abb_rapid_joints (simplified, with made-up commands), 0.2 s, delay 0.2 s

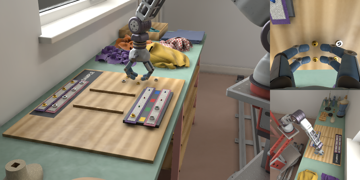R joints 84 50 97 0 33 -23, 339 -585 30, 0 0 -100, 48 -88 0, 26, tips 19 -21 131, 18 21 131, -18 20 131, -18 -20 131. Torso joints 417. Base. Camera 1322 362 581, -65 -64 -41, -71 71 0
MoveAbsJ [84.2,50.3,97.0,0.1,32.7,-22.6], v10, fine, tool0;
g_MoveTo 25.7;
Set_thumb [18.5,-20.9,130.6];
Set_index [18.4,20.8,131.1];
Set_middle [-18.4,20.1,130.6];
Set_ring [-18.4,-20.4,130.8];
Set_torso [416.8];
Set_base [0.0,0.0,0.0];

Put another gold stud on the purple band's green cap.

MoveAbsJ [84.2,51.7,96.7,0.1,31.6,-22.6], v60, fine, tool0;
g_MoveTo 26.3;
Set_thumb [18.5,-20.8,130.6];
Set_index [18.4,21.3,131.0];
Set_middle [-18.4,20.4,130.7];
Set_ring [-18.4,-20.4,130.9];
Set_base [-0.1,0.0,0.0];
